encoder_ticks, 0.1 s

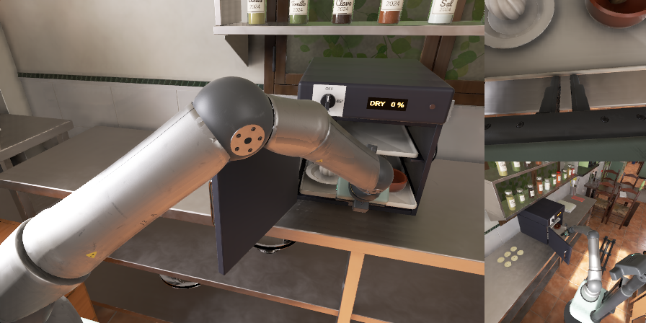R joints 61 50 18 78 37 32 -81, 592 -471 101, 67 1 -74, 1 -100 -1, 13. Torso joints 540. Base. Camera -129 -383 570, 85 26 -46, 29 -96 -2
2737,2618,2254,2935,2468,2409,1132,13,540,0,0,2048

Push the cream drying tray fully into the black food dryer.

2723,2658,2274,2881,2480,2397,1130,13,540,0,0,2048
